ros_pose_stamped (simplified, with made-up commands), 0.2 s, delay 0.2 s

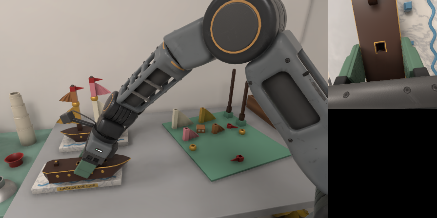R 401 438 863, 1 58 -82, 100 -3 -1, 53. Base. Camera -105 317 1240, 89 -17 -41, -19 -98 0
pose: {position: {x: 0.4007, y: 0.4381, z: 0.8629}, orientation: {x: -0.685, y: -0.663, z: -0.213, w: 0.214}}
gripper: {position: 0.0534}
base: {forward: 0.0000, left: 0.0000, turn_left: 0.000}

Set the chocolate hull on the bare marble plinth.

pose: {position: {x: 0.4060, y: 0.4446, z: 0.8582}, orientation: {x: -0.687, y: -0.660, z: -0.217, w: 0.214}}
gripper: {position: 0.0480}
base: {forward: 0.0001, left: 0.0000, turn_left: 0.000}
